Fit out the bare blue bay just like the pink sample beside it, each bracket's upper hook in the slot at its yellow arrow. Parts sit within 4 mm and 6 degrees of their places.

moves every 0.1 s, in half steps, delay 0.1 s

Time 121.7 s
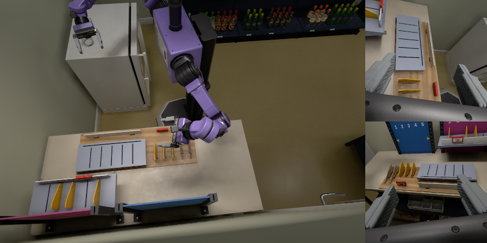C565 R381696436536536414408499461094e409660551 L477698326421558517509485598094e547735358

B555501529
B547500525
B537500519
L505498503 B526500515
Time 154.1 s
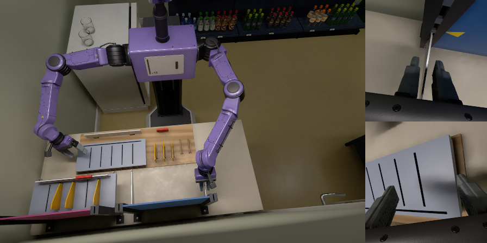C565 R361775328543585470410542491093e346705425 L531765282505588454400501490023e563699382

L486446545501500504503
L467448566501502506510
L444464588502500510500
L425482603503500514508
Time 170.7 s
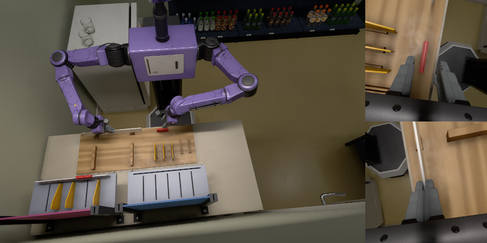C565 R405774362542591505510500401003e345709433 L476769372458591496489500599037e579698390

R605446441
R612448437498500499500
R616450436e540432385
R616450436e551440389
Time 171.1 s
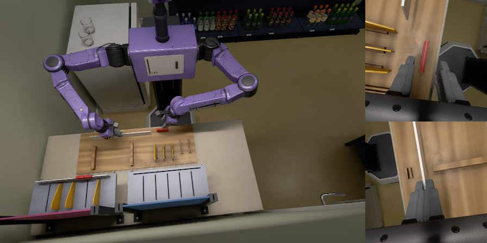C565 R422765352542591505510500401003e349698414 L476769372458591496489500599037e579698390

R616450436
R616450436
R616450436
R616450436
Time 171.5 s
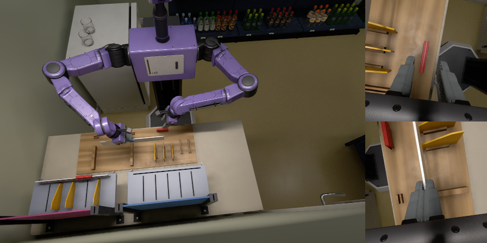C565 R441757341542591505510500401003e360689396 L476769372458591496489500599037e579698390

R618450436498502499500
R618450436
R616450434
R616450434498500499500
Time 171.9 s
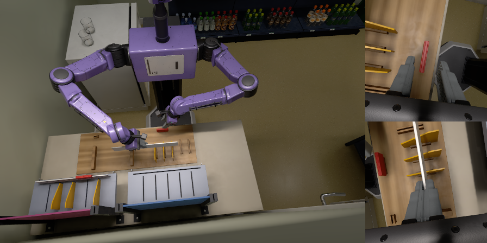C565 R460749330542591504510500400003e375683382 L476769372458591496489500599037e579698390

R613450433
R606456428
R594464421
R571480406
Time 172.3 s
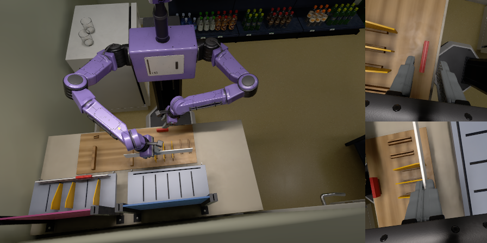C565 R478742319542591504510500401003e394681373 L476769372458591496489500599037e579698390

R547500398
R523522412
R509538438
R502536467
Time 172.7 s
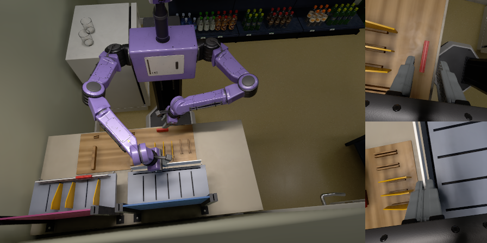C565 R485744304542591504510500401003e409687368 L476769372458591496489500599037e579698390

R499524486
hold
R498504500
hold
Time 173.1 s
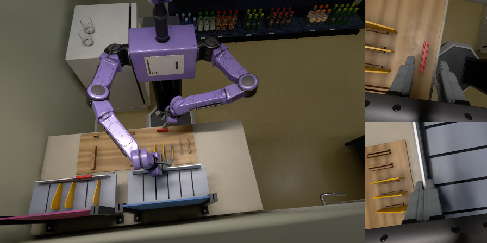C565 R485747303542591503510499401003e411689367 L476769372458591496489500599037e579698390

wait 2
R500500500
R500504500
R502510500
R501516498
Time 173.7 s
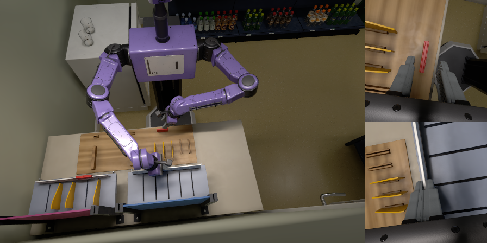C565 R484747303542591503510499401003e411689367 L476769372458591496489500599037e579698390

R501518498
R500520500
R500520502
R499518502
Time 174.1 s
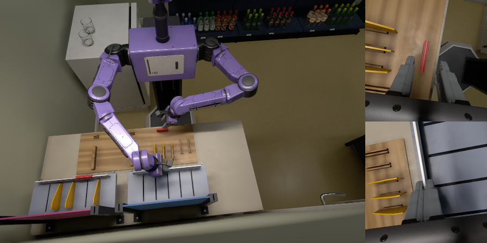C565 R485750302542591503510499400003e411691367 L476769372458591496489500599037e579698390

R500512502
R500508500500500500510
R500504502500500500505
hold
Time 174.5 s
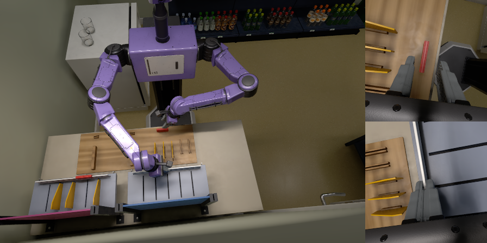C565 R485752302542591503510499401003e411692367 L476769372458591496489500599037e579698390

hold
hold
hold
hold
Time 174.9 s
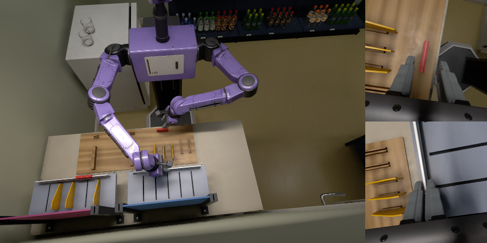C565 R485753303542591503510499401006e411692367 L476769372458591496489500599037e579698390

R500498500
hold
hold
R500500500
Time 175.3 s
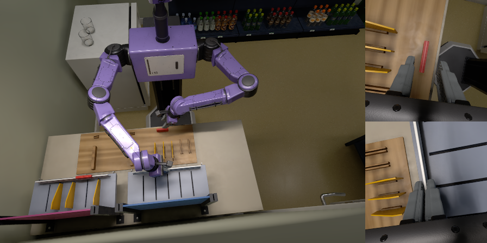C565 R485753303542591503510499401006e411692367 L476769372458591496489500599037e579698390

hold
R500500500 L498502500
R500496500 L487510499
R500490500 L477520498
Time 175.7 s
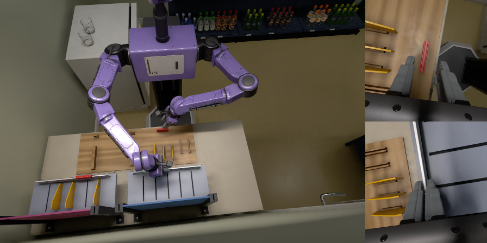C565 R485753303542591503510499401006e411692367 L476769372458591496489500599037e579699389

R500480500 L473526498
R500474500 L475526498
R500464500 L483518498
R500458502 L492510500
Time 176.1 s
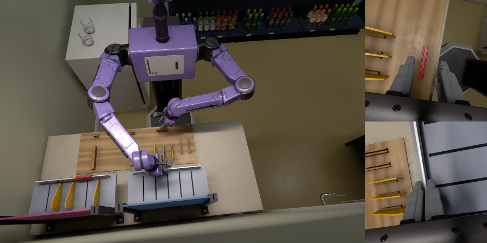C565 R485749302542591503510499400006e411690367 L472773372458591496490500599037e574701387

R497448503500504500500
R491444506500508500503 L500502500
R480462511500520500500
R469486518500530498504
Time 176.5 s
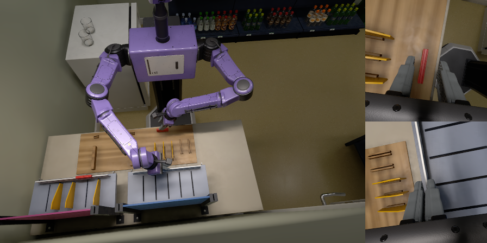C565 R484741303542591502507499400009e408685369 L471774371458591496489500599037e574701387

R461512524500538498500
R458524529499544496500
R456530531500546498500e426482527
R456530531499546496504e431480529
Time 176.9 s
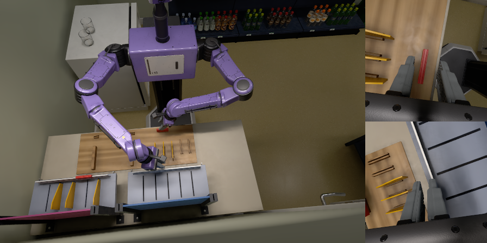C565 R478743307543590492485498401011e395683372 L471774371458591496490500599037e574701387

R454532532500546498500
R454532532500546498503
R454532532500546498500
R452532532499546496500
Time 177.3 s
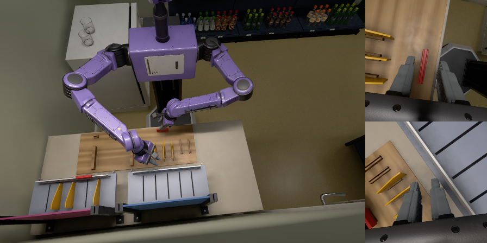C565 R470748312540589480459498409018e385679377 L471774371458591496489500599037e574701387

R452532530497546497500
R452532530500548498504
R452532532500548498500
R452532532500548498500
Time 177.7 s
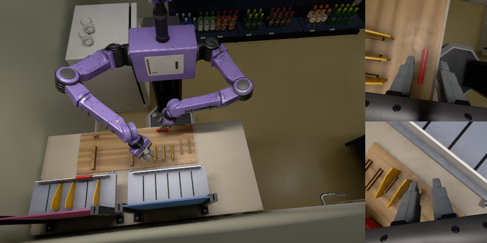C565 R462753317534589469436498423022e379677382 L471774371458591496490500599037e574701387

R452532532500546498500
R452532532500546498504
R452532532500546498500
R450532533500548498500
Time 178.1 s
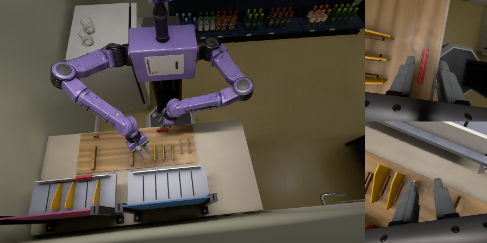C565 R454759323526588460418498443026e375675386 L471774371458591496489500599037e574701387

R450532533497548497500
R450532533497548497505
R450532533497546497500
R452530532500546498500
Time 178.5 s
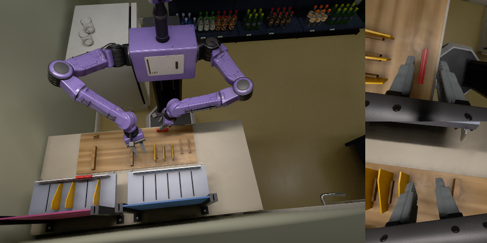C565 R446764328516587453406499467031e371677388 L471774371458591496490500599037e574701387

R459526527500538498500
R468520522500530500500
R481512513500518500500
hold
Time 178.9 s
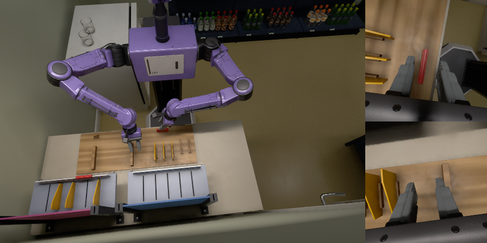C565 R439768333506587450401500487031e369678389 L471774371458591496489500599037e574701387

hold
hold
L502512500
L502528500
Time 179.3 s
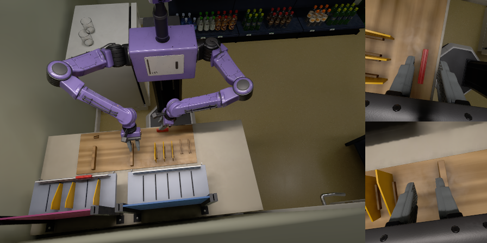C565 R438769333505587450401500490031e369678389 L471775371458591496490500599037e574701387

L504550499
L504562499
L502562500
L502554500
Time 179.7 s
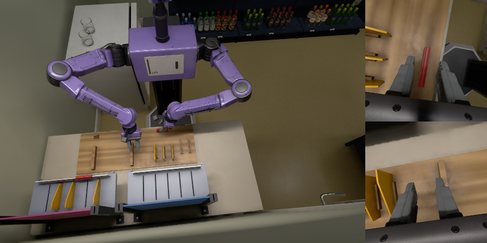C565 R438769333505587450401500490031e369678389 L472784371458591496489500599037e573706386

L500538500
L500526500
L500514500
hold
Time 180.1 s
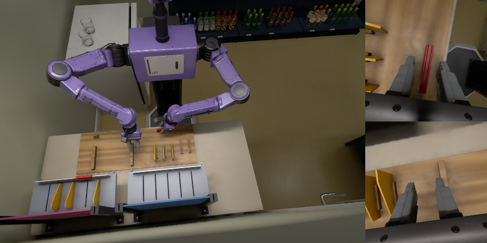C565 R438769333505587450401500490031e369678389 L472789371458591496490500599037e572709386

hold
L500500500500500500471
hold
hold
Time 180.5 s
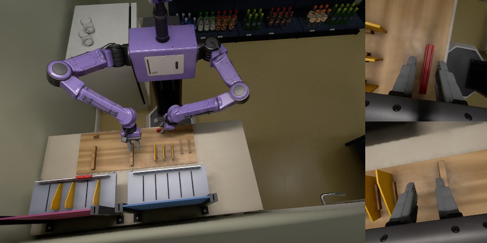C565 R438769333505587450401500490031e369678389 L472789371458591496490500599010e572709386

hold
hold
L500500502500500500497
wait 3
L500482500
L501464498
